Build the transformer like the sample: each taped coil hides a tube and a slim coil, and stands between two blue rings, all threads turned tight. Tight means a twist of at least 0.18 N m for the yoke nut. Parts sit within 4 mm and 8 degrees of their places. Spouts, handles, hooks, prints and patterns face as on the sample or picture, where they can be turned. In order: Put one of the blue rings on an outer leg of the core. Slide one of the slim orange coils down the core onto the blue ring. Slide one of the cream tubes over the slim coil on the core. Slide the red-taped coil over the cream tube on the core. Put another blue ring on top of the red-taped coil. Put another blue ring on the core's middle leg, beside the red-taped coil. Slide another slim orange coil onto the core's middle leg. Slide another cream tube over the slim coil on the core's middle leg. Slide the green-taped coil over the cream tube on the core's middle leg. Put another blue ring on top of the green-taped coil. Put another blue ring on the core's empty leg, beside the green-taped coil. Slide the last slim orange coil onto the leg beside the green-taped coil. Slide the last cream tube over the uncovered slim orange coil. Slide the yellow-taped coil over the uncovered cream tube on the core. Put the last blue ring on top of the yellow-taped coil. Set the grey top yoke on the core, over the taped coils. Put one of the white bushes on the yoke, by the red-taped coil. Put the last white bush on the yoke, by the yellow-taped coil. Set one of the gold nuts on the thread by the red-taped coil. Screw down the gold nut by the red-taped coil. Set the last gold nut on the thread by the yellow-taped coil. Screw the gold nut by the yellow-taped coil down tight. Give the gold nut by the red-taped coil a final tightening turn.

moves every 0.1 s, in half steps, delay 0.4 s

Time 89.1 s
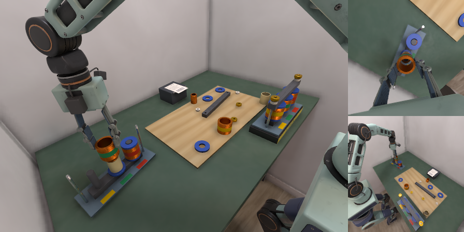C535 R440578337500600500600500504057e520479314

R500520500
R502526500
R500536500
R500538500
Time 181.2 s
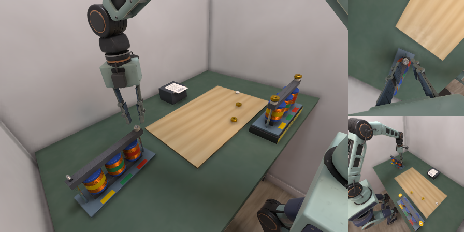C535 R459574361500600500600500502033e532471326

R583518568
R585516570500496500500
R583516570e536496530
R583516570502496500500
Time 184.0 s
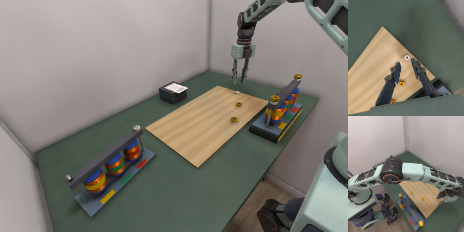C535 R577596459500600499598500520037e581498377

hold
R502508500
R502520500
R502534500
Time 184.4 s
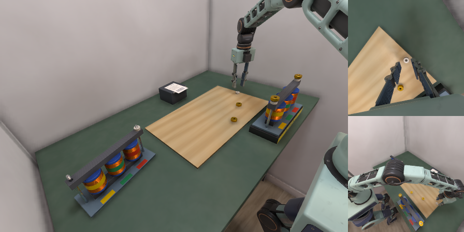C535 R577600460500600500598500520037e581500378

R500542500
R500536500
R500522500
R500510498
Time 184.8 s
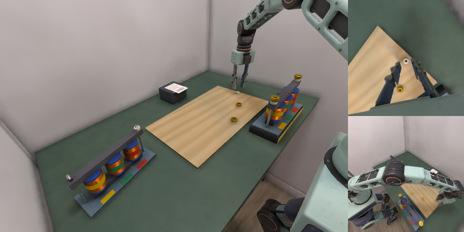C535 R578603460500600500598500520037e581501378

R500504500
hold
R500500500500500500480
hold
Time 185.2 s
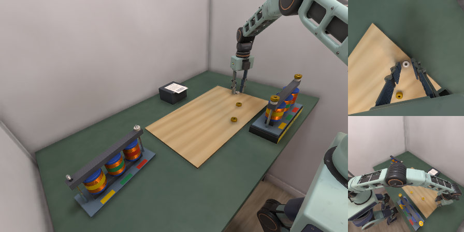C535 R578610460500600500598500520037e581505380

hold
hold
R500498500
R500490500
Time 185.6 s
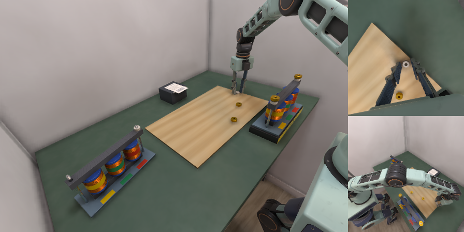C535 R578610460500600500598500520029e581505380

R500478500500500500494
R498456498
R493436495
R482420482
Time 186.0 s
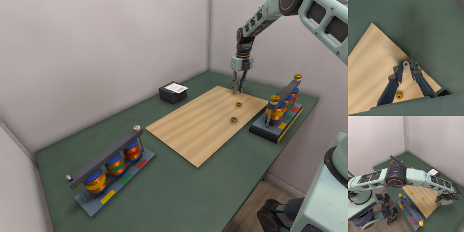C535 R578610460500600500598500520021e581505380

R466418466498498500500
R446432450498496500500e485432458
R434454438
R427470430498496500500
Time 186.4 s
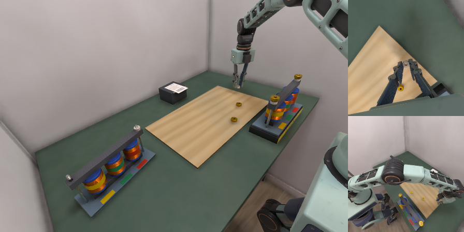C535 R577599459500600501598500520021e581499377

R422482427498496500500
R420488425500496500500
R422488427
R420488425498496500500
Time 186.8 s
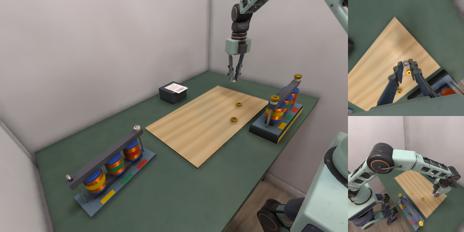C535 R564585447500600500598500522021e577484368

R421488427
R422488427498496500500
R424488427
R422488427500496500500
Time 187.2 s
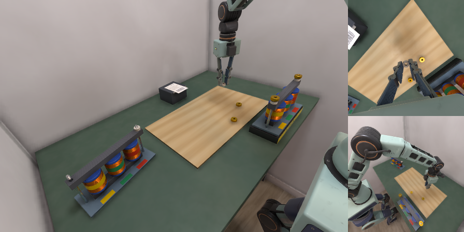C535 R547582431500600501597500524021e570473357

R422488427
R422488425498496500500
R422488427
R422488427498496500500
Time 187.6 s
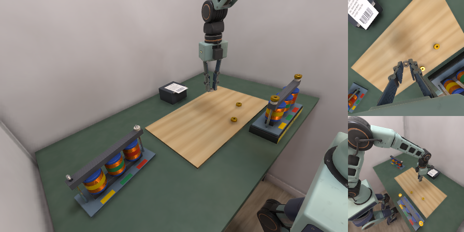C535 R530580414500600500596500527021e564467347

R422488425
R422488425500496502500
R422488427500496502500
R422488427498496500500
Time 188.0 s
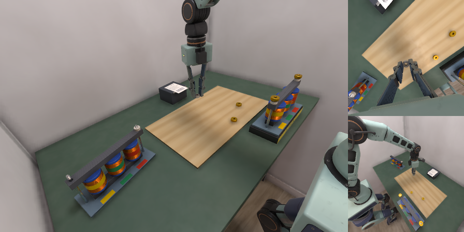C535 R512577398500600500596500530021e558463339

R421488427498496500500
R421488427
R422488425500496500500e474508485
R422488425e470510486
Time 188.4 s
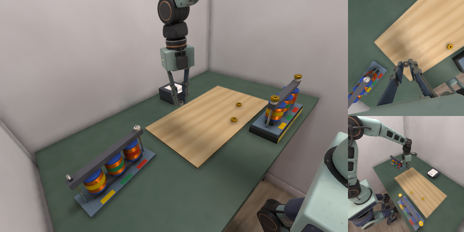C535 R495575382500600501595500532021e553462332

R422490427498496500500
R421488427
R422490427500496502500
R422490425500496502500
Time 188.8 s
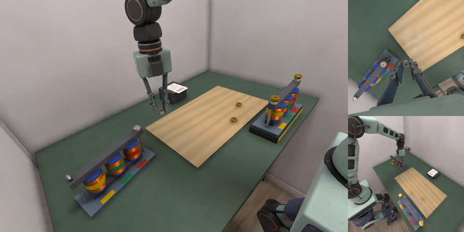C535 R478572365501600500594499535021e547463327

R422488425500496502500
R422488427500496500500
R422488427
R422490427500496502500
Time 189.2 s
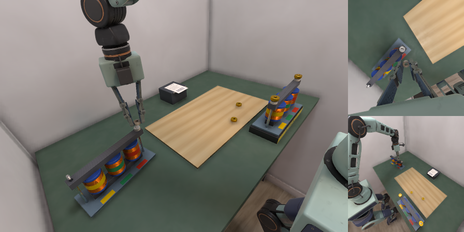C535 R460569349500600500593500538021e538466323

R422490427
R425492429498496500500
R429496432498496500500
R441504445
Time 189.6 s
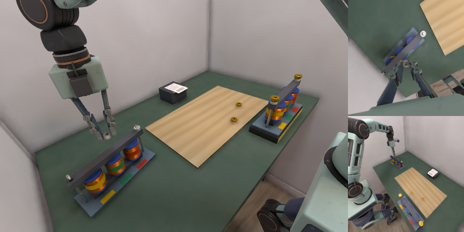C535 R443567332501600500592499540021e527473318

R457510459500498502500
R477516479
R491518495
R500510500
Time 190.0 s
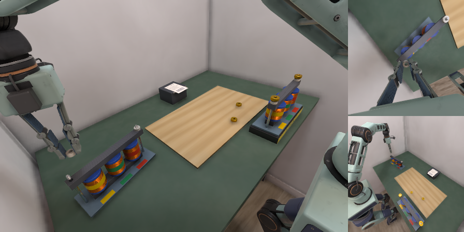C535 R427565317501600500591499542021e514484312

hold
R500500500
hold
hold
